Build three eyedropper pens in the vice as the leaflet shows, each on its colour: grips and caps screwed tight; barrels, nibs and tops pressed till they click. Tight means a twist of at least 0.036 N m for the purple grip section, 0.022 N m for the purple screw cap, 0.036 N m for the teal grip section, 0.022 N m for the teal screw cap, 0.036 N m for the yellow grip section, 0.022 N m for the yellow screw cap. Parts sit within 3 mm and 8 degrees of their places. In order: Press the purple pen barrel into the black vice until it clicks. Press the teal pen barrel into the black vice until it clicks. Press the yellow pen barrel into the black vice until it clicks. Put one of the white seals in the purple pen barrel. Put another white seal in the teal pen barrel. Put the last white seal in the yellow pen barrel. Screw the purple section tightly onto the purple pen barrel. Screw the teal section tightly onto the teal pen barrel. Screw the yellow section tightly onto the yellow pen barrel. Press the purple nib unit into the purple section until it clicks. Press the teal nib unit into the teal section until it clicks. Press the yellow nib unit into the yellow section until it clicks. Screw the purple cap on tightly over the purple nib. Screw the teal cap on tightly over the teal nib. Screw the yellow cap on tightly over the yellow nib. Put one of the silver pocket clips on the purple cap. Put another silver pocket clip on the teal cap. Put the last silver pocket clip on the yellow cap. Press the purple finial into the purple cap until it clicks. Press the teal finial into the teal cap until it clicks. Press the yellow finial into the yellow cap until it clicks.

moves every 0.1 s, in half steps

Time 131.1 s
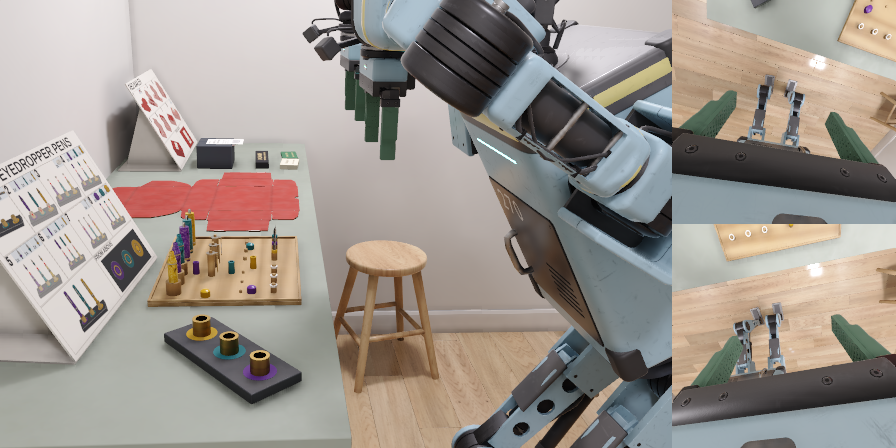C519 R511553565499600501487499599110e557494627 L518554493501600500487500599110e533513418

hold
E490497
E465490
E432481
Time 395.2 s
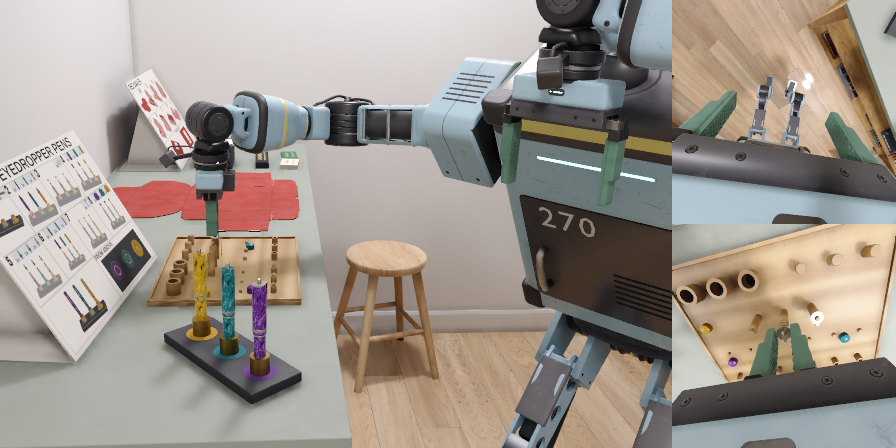C519 R443611563499600501492499600017e509564604 L566554441500600501429500571110e623513390

R504418481500496500500
R512424450500490500500
R522438417500484500500
R527452396502478498500
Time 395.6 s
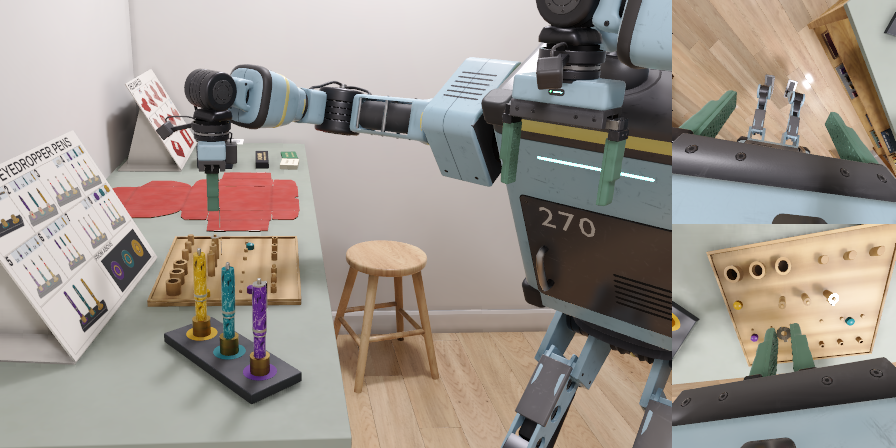C519 R446595550498600501482498598017e505558600 L566554441500600501429500571110e623513390

R529460390500474498500
R529466390498472500500
R528468388498472500500e469434445
R528470386498472498500e468438433
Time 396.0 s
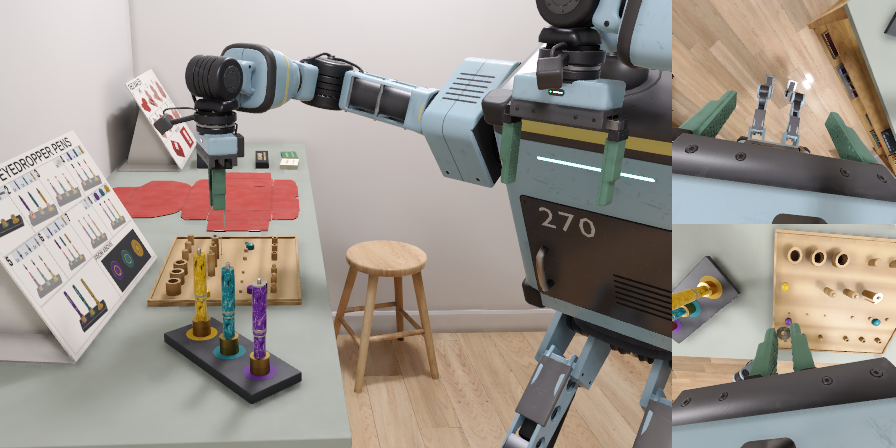C519 R453587525498600501462498592017e498542590 L566554441500600501429500571110e623513390

R528470386498470498500
R528468386498470500500
R528468388498472500500
R526468388498472500500
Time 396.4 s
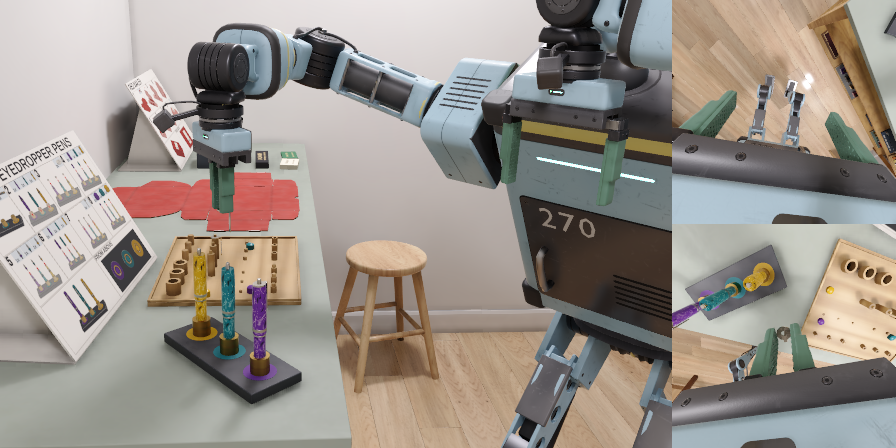C519 R459581500499600500442499582017e492528573 L566554441500600501429500571110e623513390

R526472386498472500500
R527482390500476500500e488474407
R524498400500484500500e491486414
R514530434498490500500
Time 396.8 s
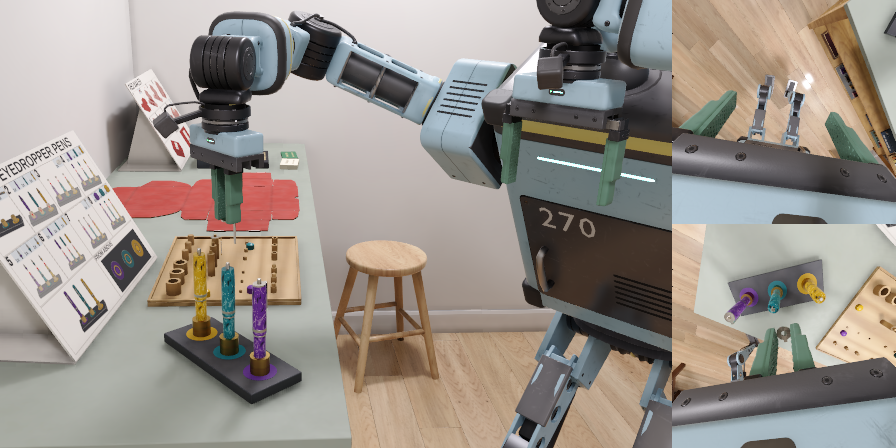C519 R465579477499600500430499571017e490522552 L566554440500600501429500571110e623513390

R506556469498496500500
R501562492
R500550500
R500528500
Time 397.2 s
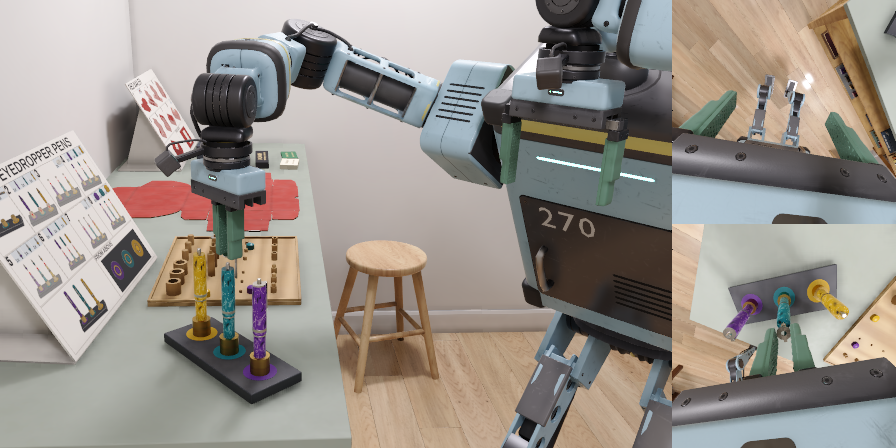C519 R465590475499600500429499571017e488525548 L566554441500600501429500571110e623513390

R500508500
hold
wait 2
R498502500
R498504498
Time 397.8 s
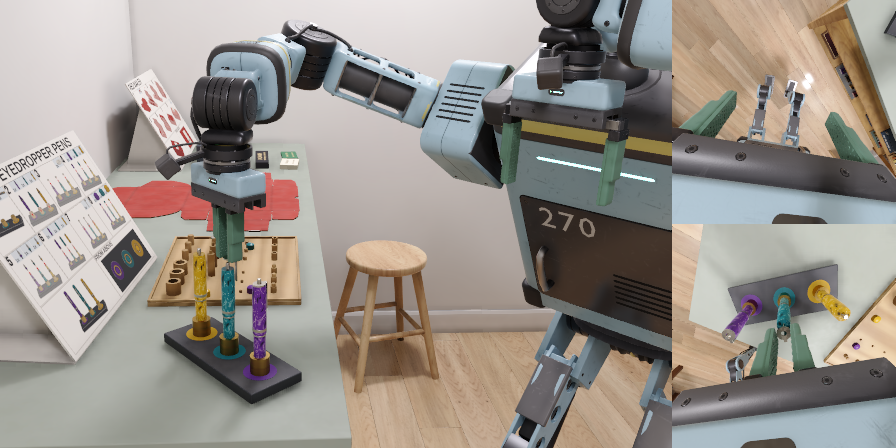C519 R465591474499600500429499571017e488525548 L566554441500600501429500571110e623513390

R498504498
R498504498
R498508500500500502500
R500510500
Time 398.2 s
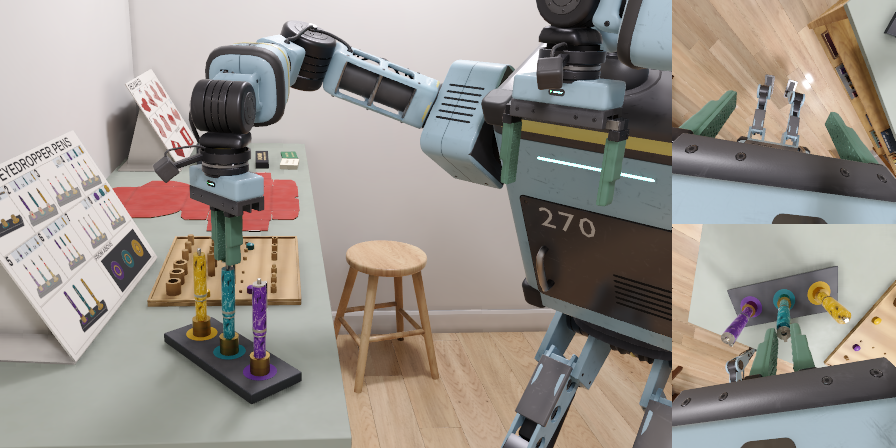C519 R464592474498600500429499571017e488526548 L566554441500600501429500571110e623513390

R500506500
R500502500
hold
hold
R500506500
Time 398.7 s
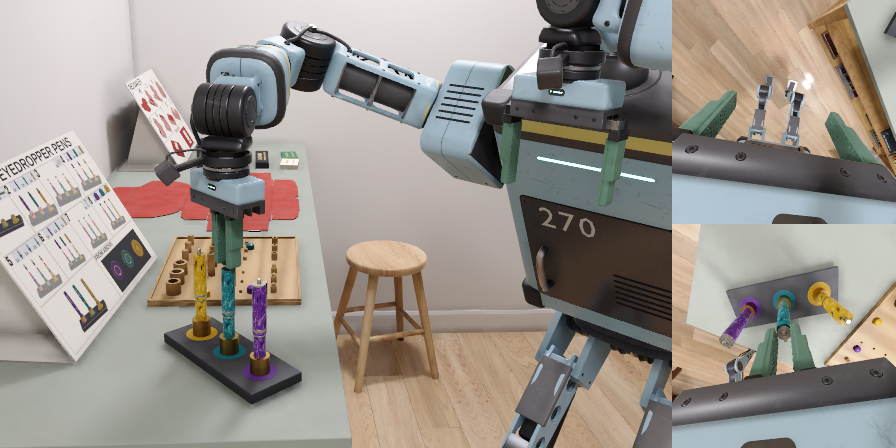C519 R464593474498600500429499571017e488526548 L566554441500600501429500571110e623513390

R500510500
hold
R500502500500500498510
hold
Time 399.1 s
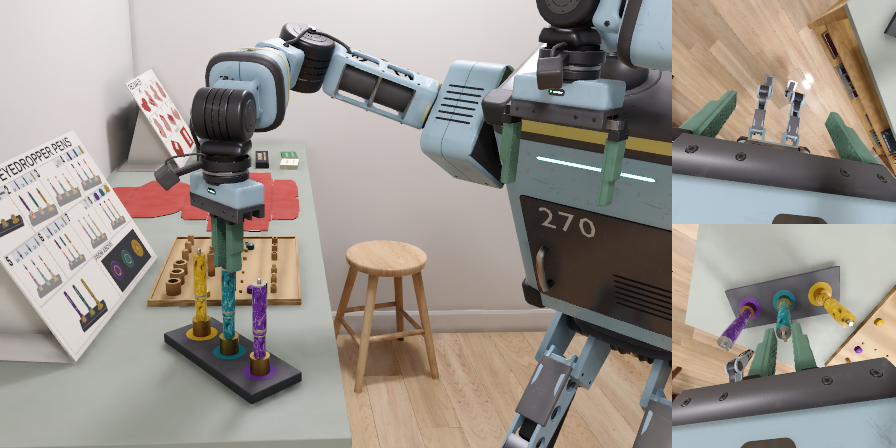C519 R464594474499600500429499571026e488526548 L566554441500600501429500571110e623513390

hold
hold
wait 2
R500478500
R499458508
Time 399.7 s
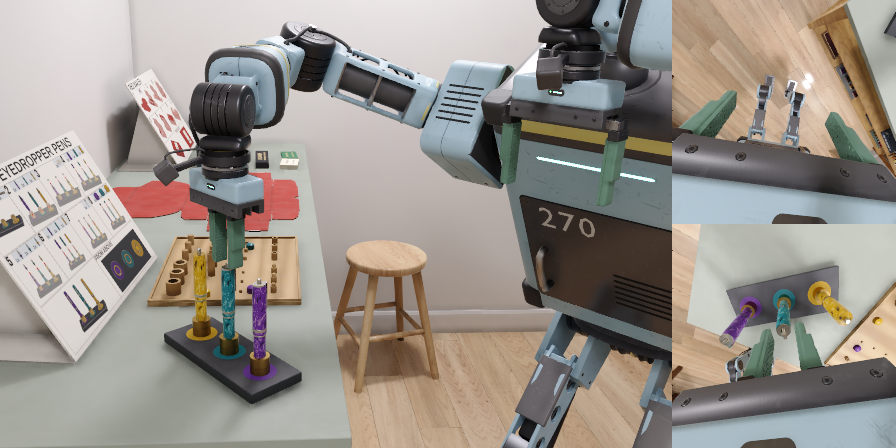C519 R464591474499600500429499571027e488526548 L566554441500600501429500571110e623513390

R492460537500504502500
R485476572502508500500
R478496599500514500500
R476516614500522500500
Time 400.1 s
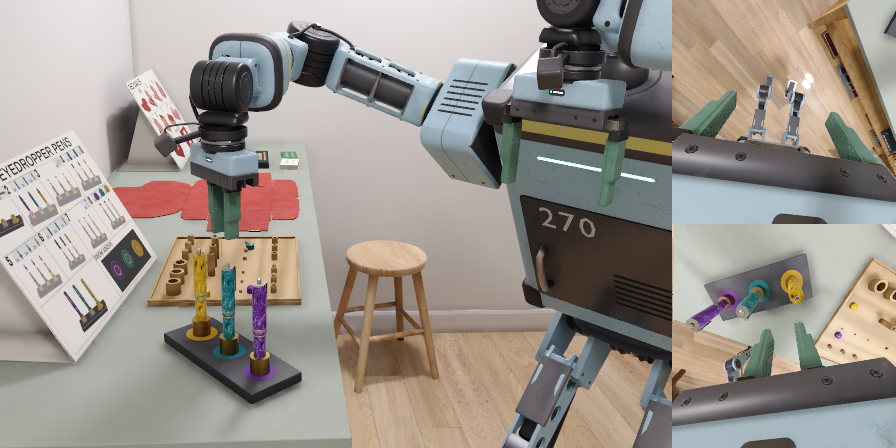C519 R460587492498600500436499577027e490526561 L566554441500600501429500571110e623513390

R476526618500526498500e514548599
R474528616502526498500e520554594
R474530614502524500500e525558588
R474528614500524500500
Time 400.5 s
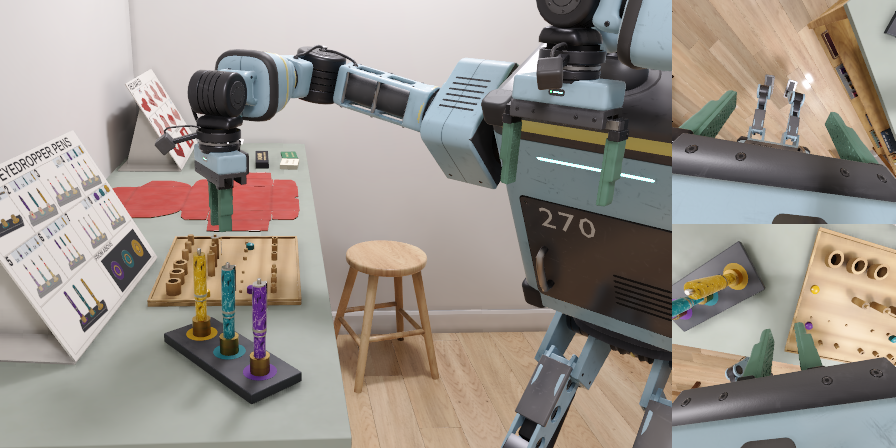C519 R455594518499600500452499588027e494537582 L566554441500600501429500571110e623513390

R474528616500526500500
R474530618502526500500
R474530616502526500500
R472530614502526500500
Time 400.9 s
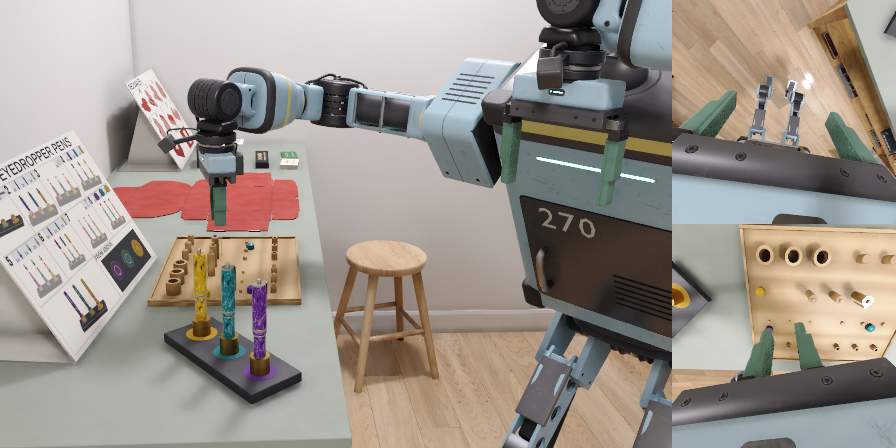C519 R449600544499600500471499596027e502553597 L566554441500600501429500571110e623513390

R472530616502526500500
R472532616500526500500e536554532
R473540610500522502500e533544526
R476550598502516502500e527532519
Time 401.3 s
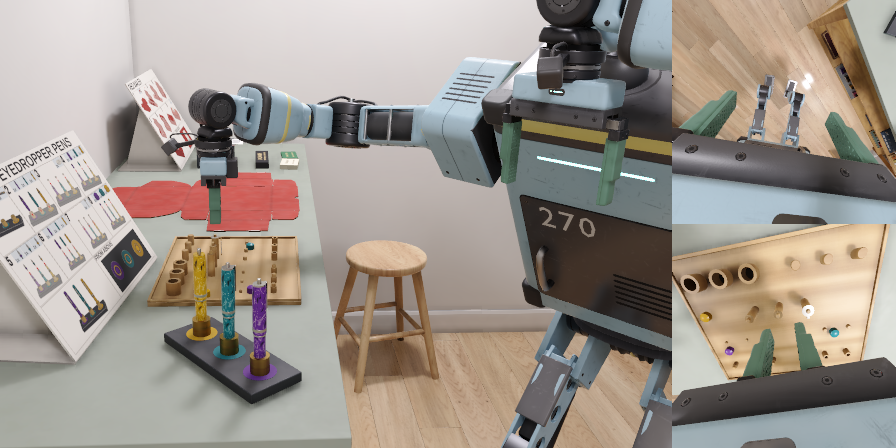C519 R444608568499600500488500599027e510565605 L566554441500600501429500571110e623513390

R484550564502510500500
R492544531
R495526509
R498508502
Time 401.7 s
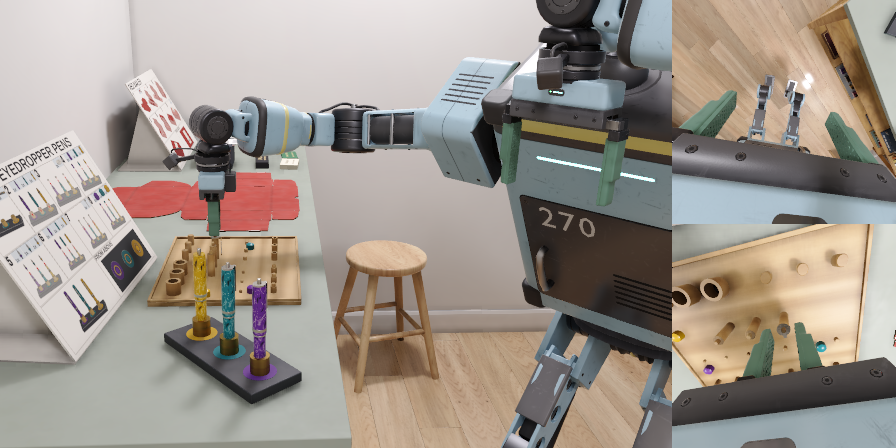C519 R442616575500600501491499600027e513569606 L566554441500600501429500571110e623513390

hold
hold
hold
R500506498
R500514498
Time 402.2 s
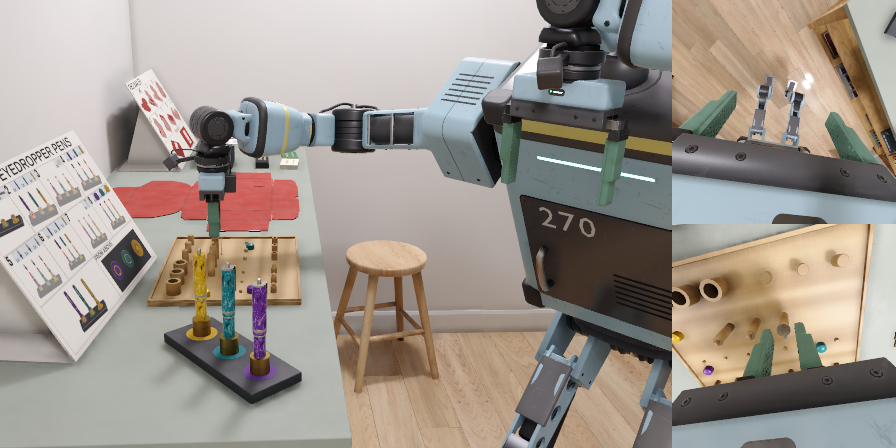C519 R442617575500600501491499600027e513569606 L566554441500600501429500571110e623513390

R500514500
R500510500
R500506500
hold
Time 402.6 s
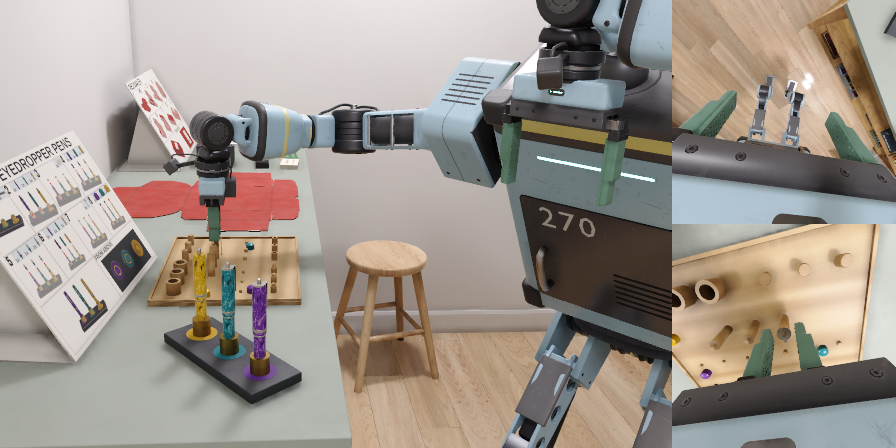C519 R442619575500600501491499600027e513569606 L566554441500600501429500571110e623513390

hold
R500500500500500500487
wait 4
R500500500500500500496
hold
hold
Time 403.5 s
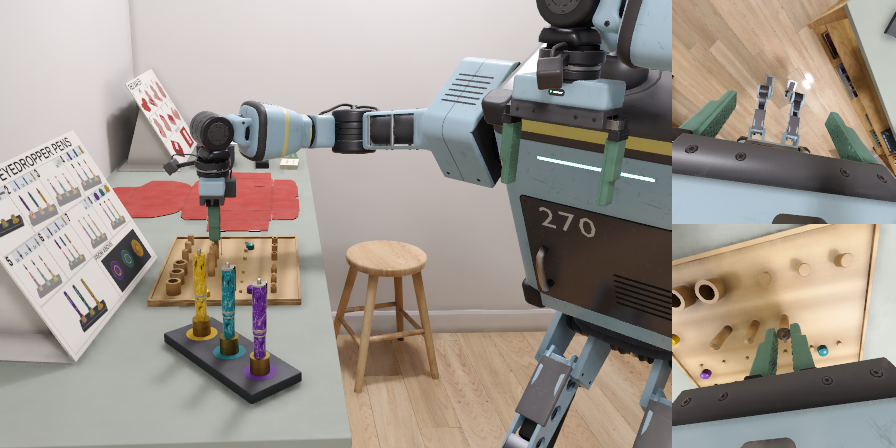C519 R442619575500600501491499600017e513569606 L566554441500600501429500571110e623513390

R500494500
R500486500
R500472500
R500454498
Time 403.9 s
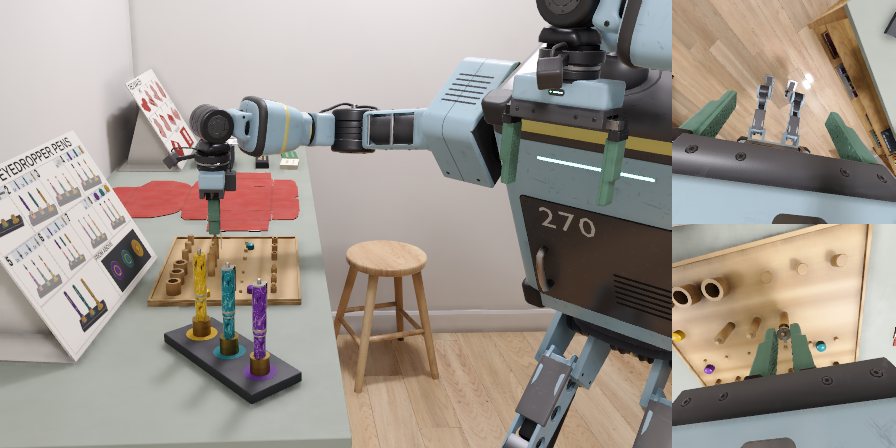C519 R442614575500600501491499600017e513569606 L566554441500600501429500571110e623513390

R499434494
R502422486502498500500
R506424453502490500500
R510436420500482500500
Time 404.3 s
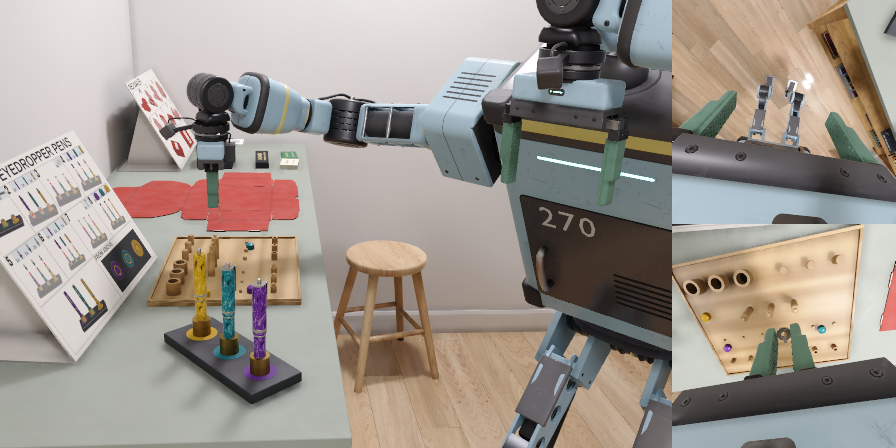C519 R443598567499600502486498599017e509564604 L566554441500600501429500571110e623513390

R512450400500478500500
R513460392500474500500
R513464390500472498500
R513468390498472498500
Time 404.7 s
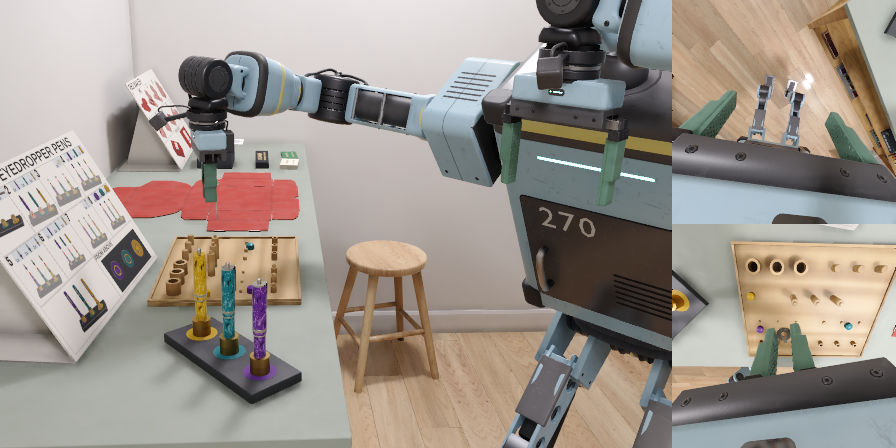C519 R446589543499600502466498594017e502551597 L566554441500600501429500571110e623513390

R513468390498472500500e467438448
R513468390498470500500
R512468388498470500500
R512466388498472500500
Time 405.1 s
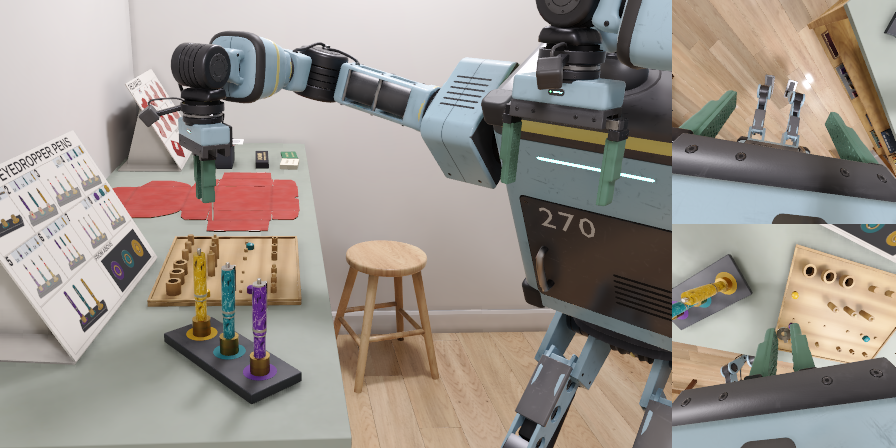C519 R448582519499600501446498584017e495537583 L566554441500600501429500571110e623513390

R512468388498472500500
R510472388498472500500
R511484392500478500500
R511502406500484500500
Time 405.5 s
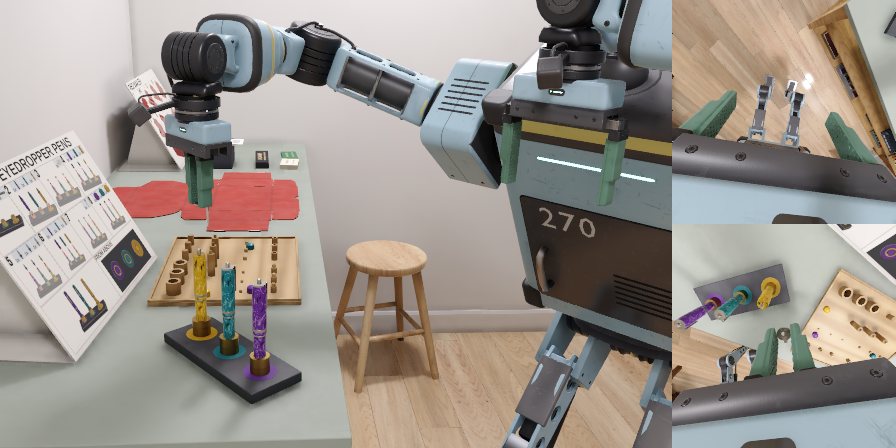C519 R451578494499600501432499573017e490526564 L566554441500600501429500571110e623513390

R507530439498490500500
R503556471e490520483
R499560494e490528499
R498548500
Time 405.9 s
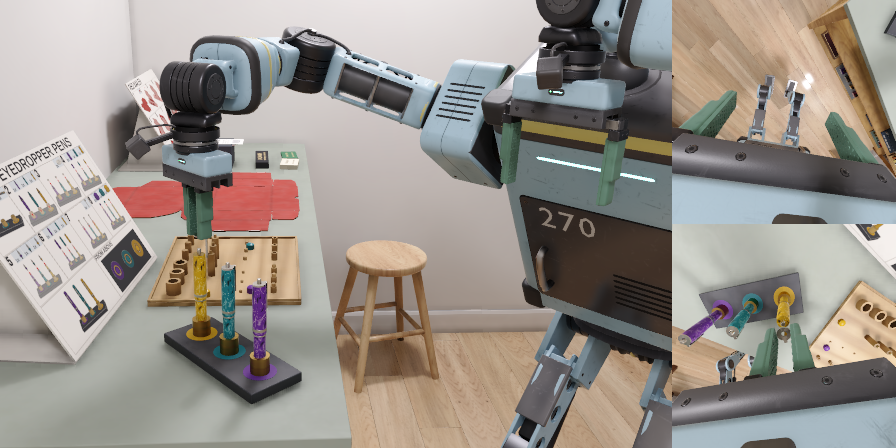C519 R452589488499600500429499571017e488528557 L566554441500600501429500571110e623513390

R500526500
hold
hold
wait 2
R500502500
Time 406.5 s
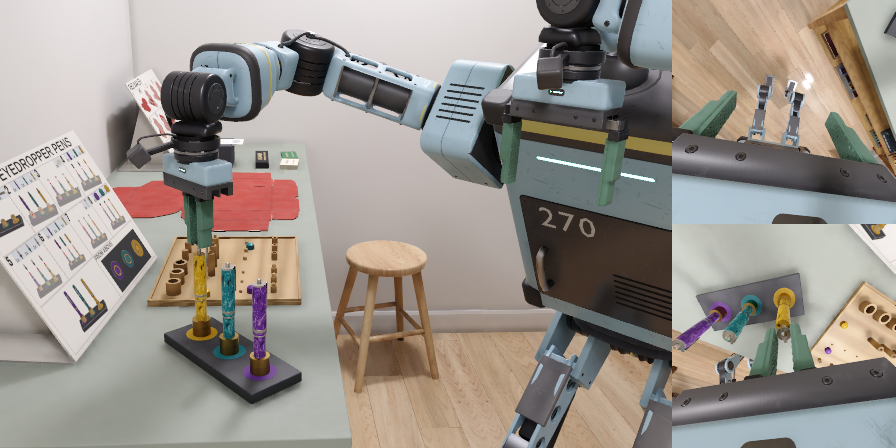C519 R452591488499600500429499571017e488529557 L566554441500600501429500571110e623513390

R500502500500502500500
R498504498502504502500
R498504496502504502500
R500504496
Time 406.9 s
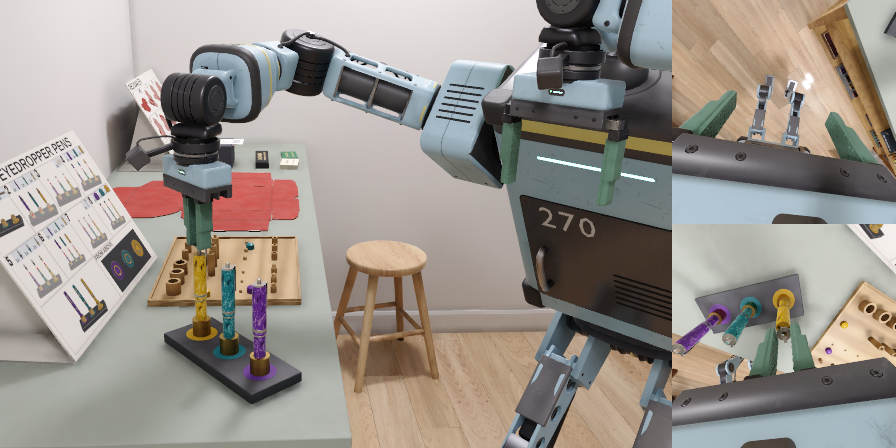C519 R451591488498600501431498572017e488529556 L566554441500600501429500571110e623513390

R500506498500502500500
R500508500
R500508500
hold
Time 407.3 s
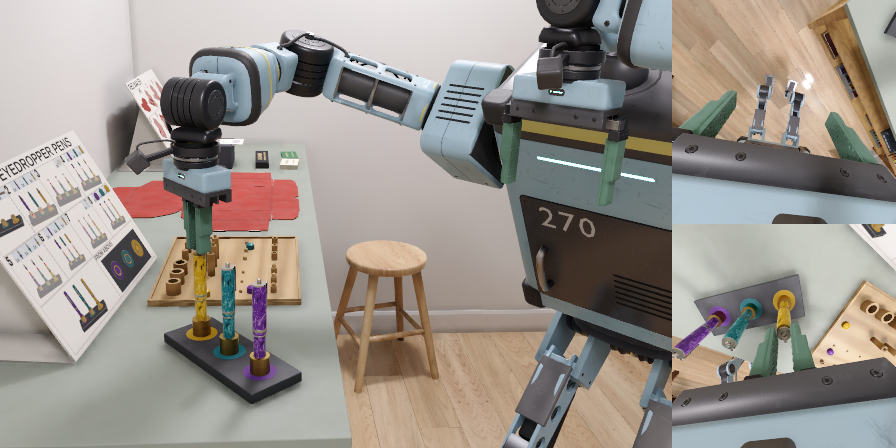C519 R451593488498600501432498573017e487530556 L566554441500600501429500571110e623513390

hold
hold
R500504500
R500508500
R500508502500498500500
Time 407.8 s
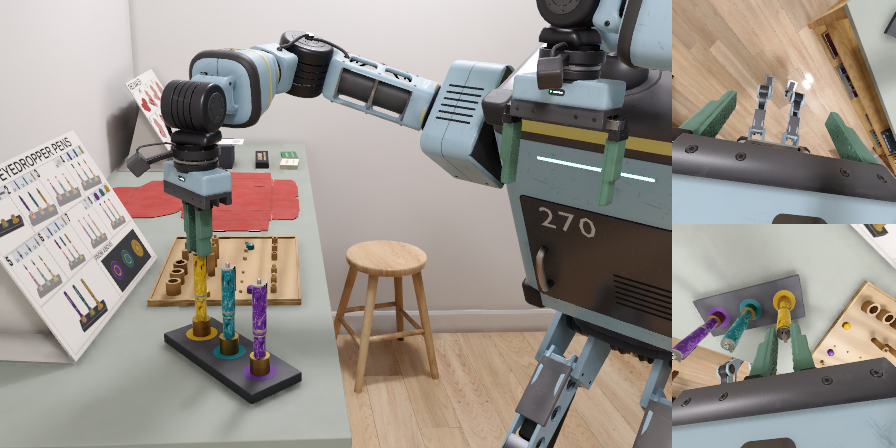C519 R451594488498600501432498573017e487530556 L566554441500600501429500571110e623513390

R500502500500498500510
R500500500
hold
hold
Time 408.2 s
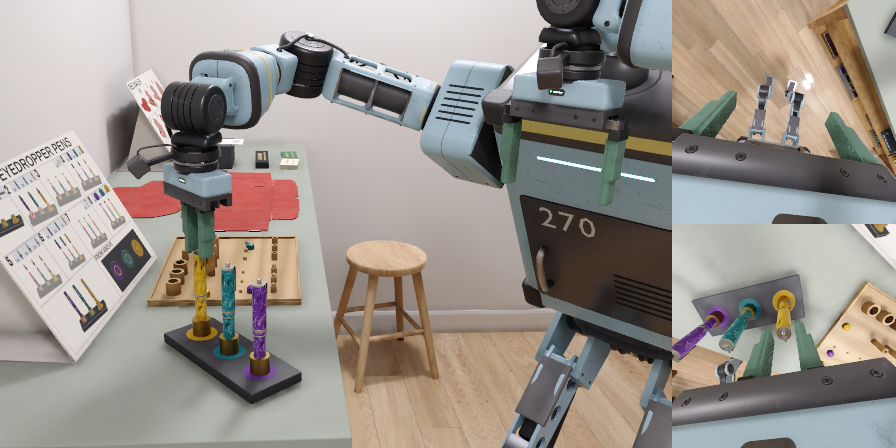C519 R451594488498600501431498572027e487530556 L566554441500600501429500571110e623513390

hold
hold
R500480500
R500464504
R507470523500502500500
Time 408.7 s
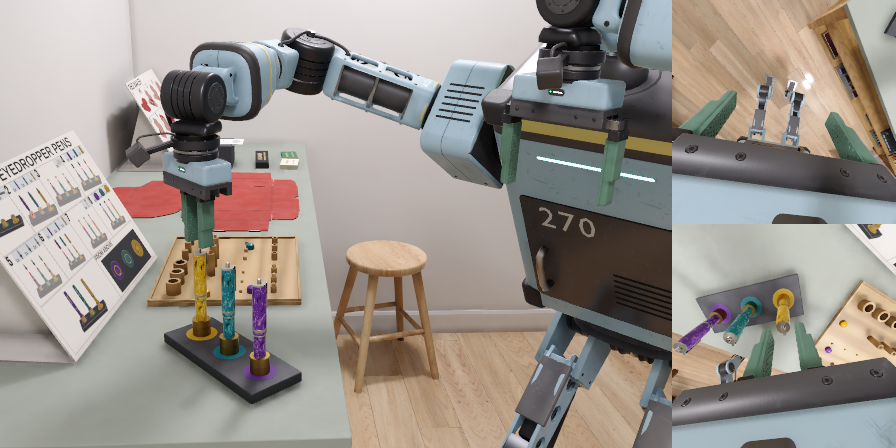C519 R452589489498600501431498572027e488529556 L566554441500600501429500571110e623513390

R516492550500506500500
R523520576500510500500
R527542591500514500500
R530556595500518498500
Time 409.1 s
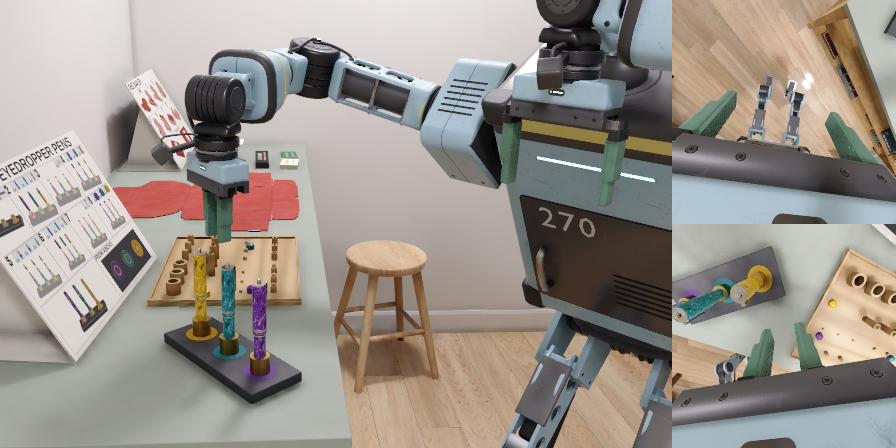C519 R457595506498600501438498578027e491533573 L566554441500600501429500571110e623513390

R529562591500518498500
R527566589502518498500
R527568589502518498500
R526570579500516500500
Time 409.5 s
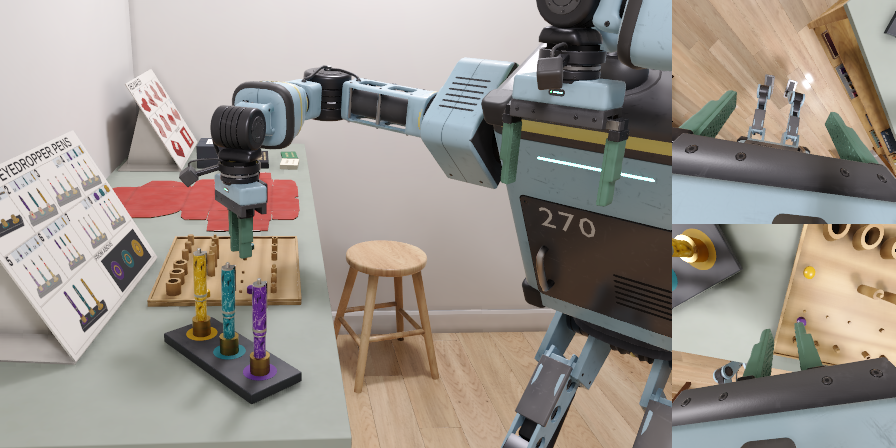C519 R463610526499600501449498586027e498547592 L566554441500600501429500571110e623513390

R522572568500512500500
R514562545500508498500
R506548519
R503526506
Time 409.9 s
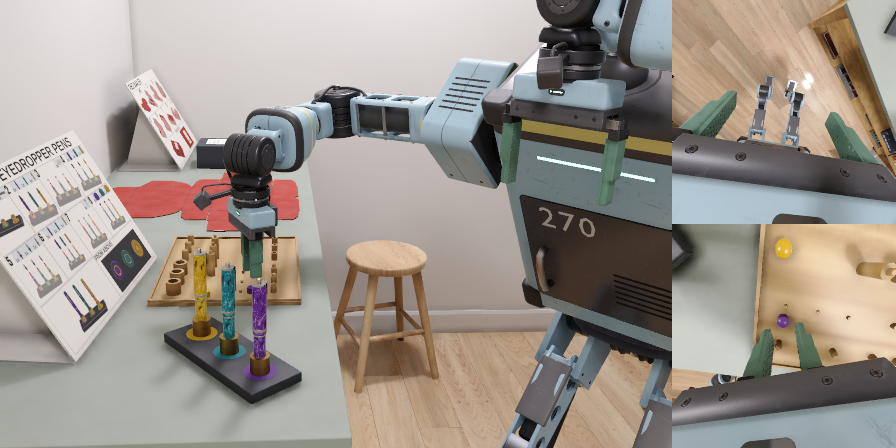C519 R466622534500600501454499589027e504558600 L566554441500600501429500571110e623513390

hold
R500500500
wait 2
R496520499500500502500
R496538497
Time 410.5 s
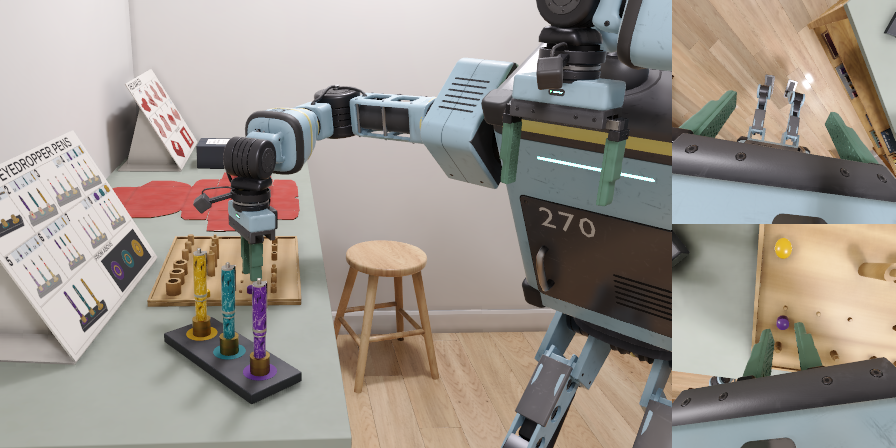C519 R465624534499600501454499589027e504558600 L566554441500600501429500571110e623513390

R498536498
R500522498
R500510500
hold
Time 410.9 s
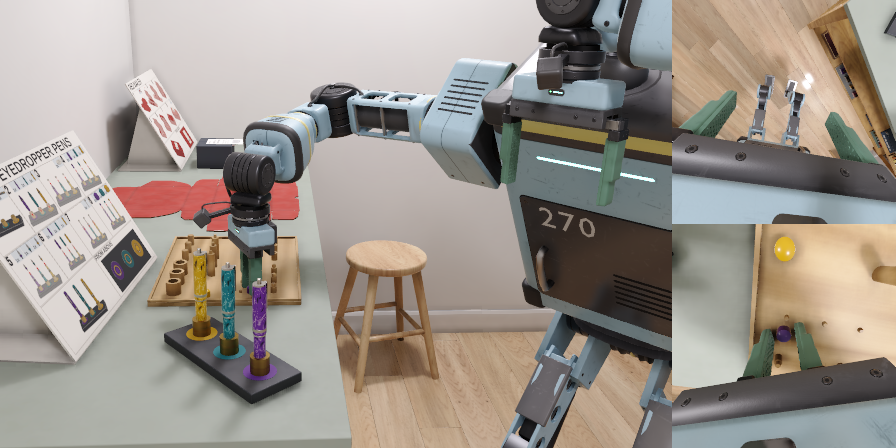C519 R465629534499600501453498588027e503556598 L566554441500600501429500571110e623513390

hold
R500500500500500500473
hold
hold
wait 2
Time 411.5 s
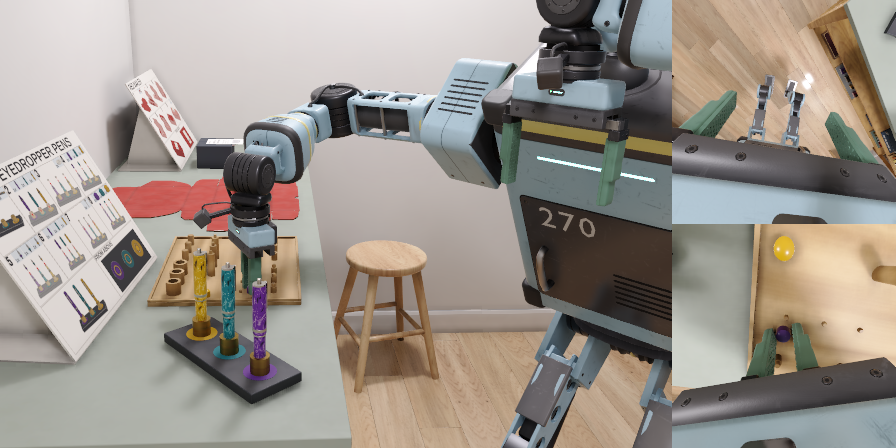C519 R465629534499600501453498588017e503557598 L566554441500600501429500571110e623513390

hold
hold
hold
R500494500
R500488500
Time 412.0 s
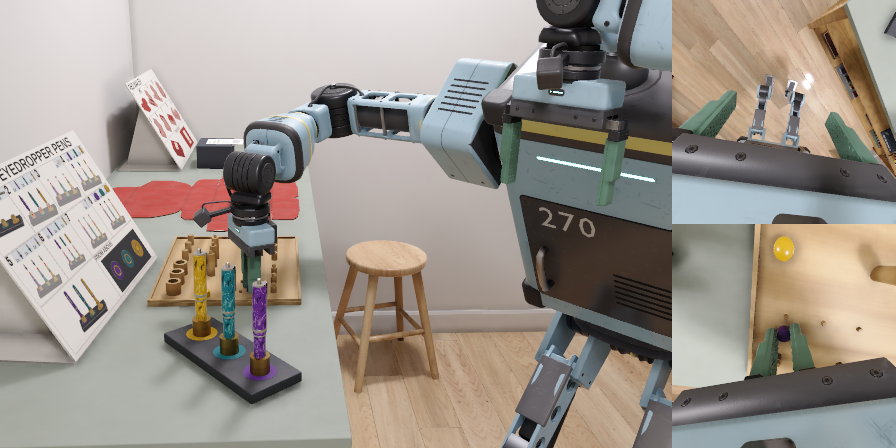C519 R465629534499600501453498588016e503557599 L566554441500600501429500571110e623513390

R500474500
R500456496
R503438477500498500500
R509430455502496500500
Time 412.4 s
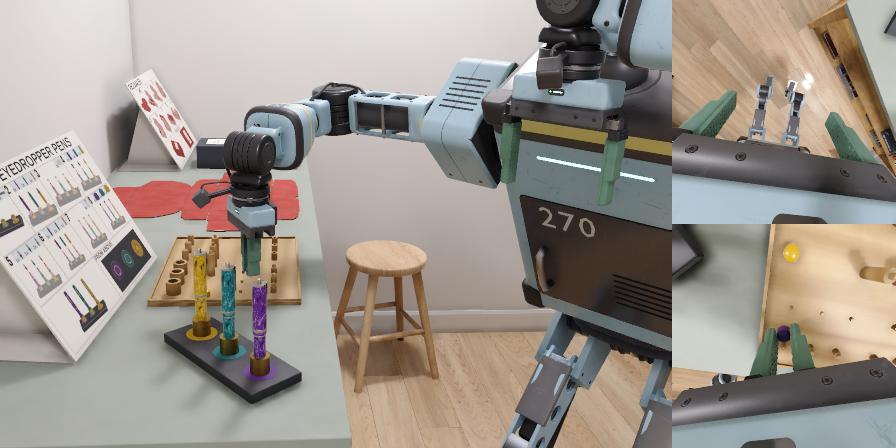C519 R465618530498600501453498588016e503556599 L566554441500600501429500571110e623513390

R512432430502494500500e462444454
R514438414500490500500e458438437
R516446403500488498500
R516450399500488498500
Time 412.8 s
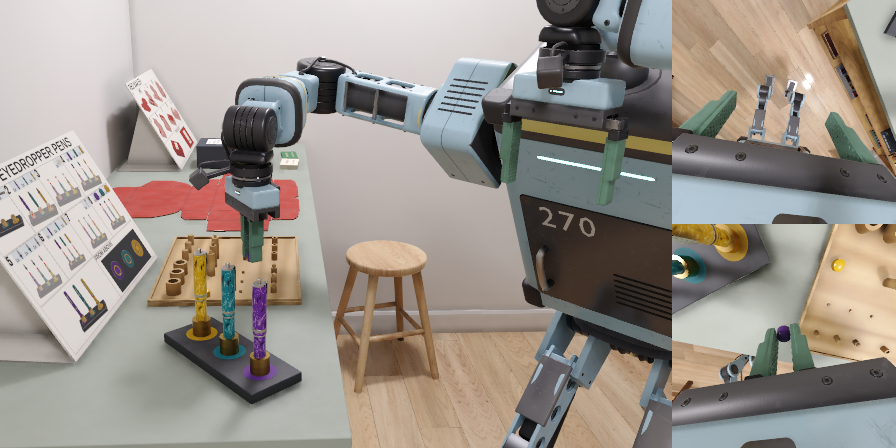C519 R469605511499600502446498584016e495543585 L566554441500600501429500571110e623513390

R518452399500490500500
R518452397498490500500
R516454399498488500500
R516454399498488500500
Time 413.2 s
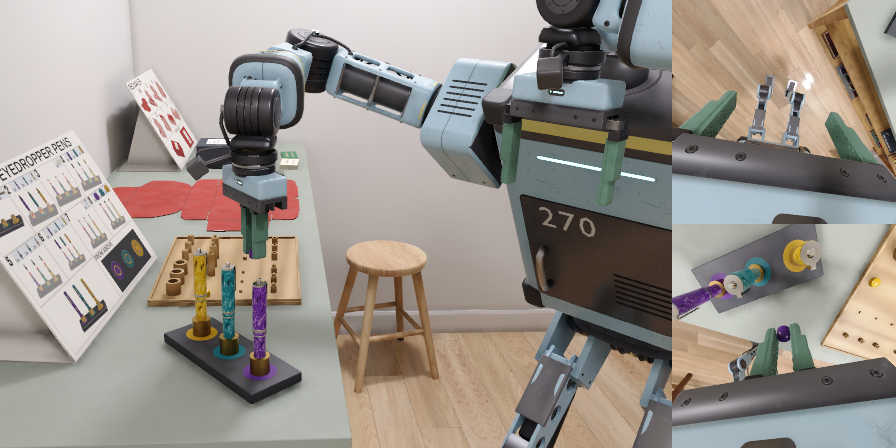C519 R472594488499600501439498579016e489529565 L566554441500600501429500571110e623513390

R516456397500488500500e494464404
R515458395500488500500e498474402
R516472403500490500500
R514486414498494500500
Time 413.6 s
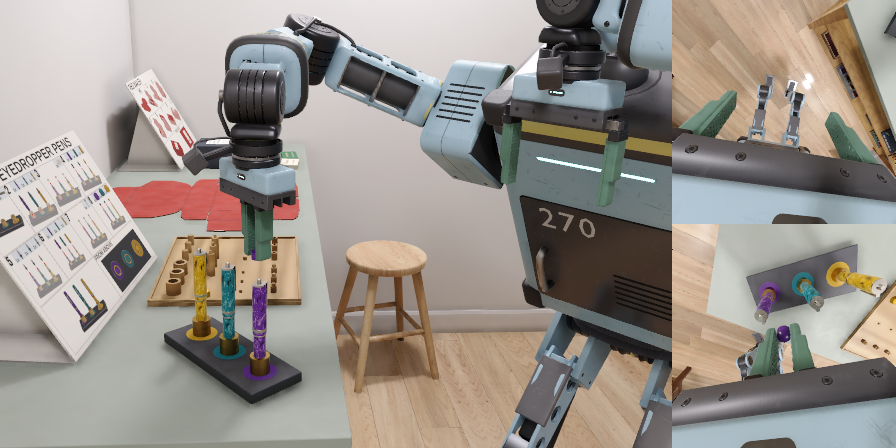C519 R476587466499600501433498574016e489522543 L566554440500600501429500571110e623513390

R507510445
R503526475
R500520496
hold
